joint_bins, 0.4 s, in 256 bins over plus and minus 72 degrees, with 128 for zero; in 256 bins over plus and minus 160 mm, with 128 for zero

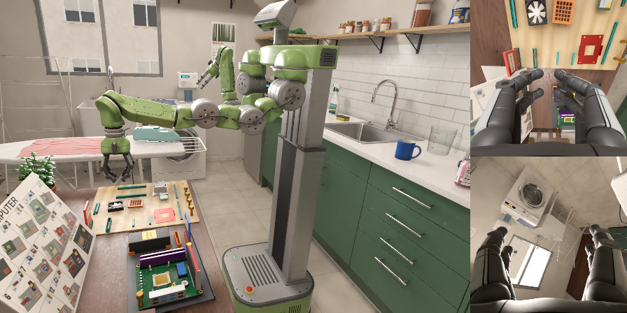R joints 73 -5 87 86 114 155 -6, 221 -632 1230, 24 -75 -62, 74 56 -39, 126, tips 18 -74 147, 18 74 147, -18 74 147, -18 -74 147. L joints -1 55 32 15 45 -127 47, 697 181 959, 0 0 -100, -100 -1 0, 16, tips 18 16 146, 18 -16 147, -18 -16 146, -18 16 146. Torso joints 666. Base. Camera 574 1171 1381, -28 -90 -34, -96 28 4

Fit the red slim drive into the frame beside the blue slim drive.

126 128 128 128 126 127 129 255 128 128 128 128 128 128 128 128 128 128 128 128 128 134 120 127 126 131 125 33 128 128 128 128 128 128 128 128 128 128 128 128 128 149 129 128
